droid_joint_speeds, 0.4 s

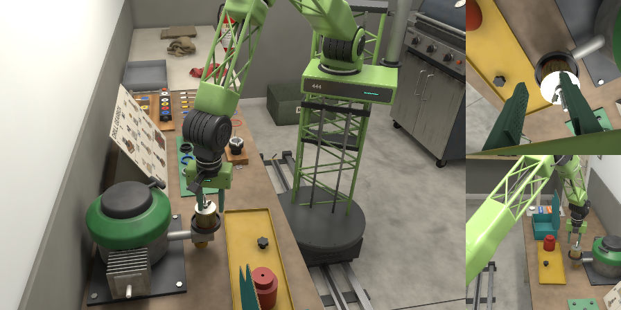R joints 14 54 92 0 34 -26, 916 -208 168, 0 0 -100, 22 -98 0, 44. Torso joints 816. Base. Camera 1629 121 842, -79 -29 -54, -35 94 0

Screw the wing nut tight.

[0.06, 0.00, 0.05, 0.01, -0.05, -0.37, 0.60, 0.000, 0.000, 0.000, 0.000]
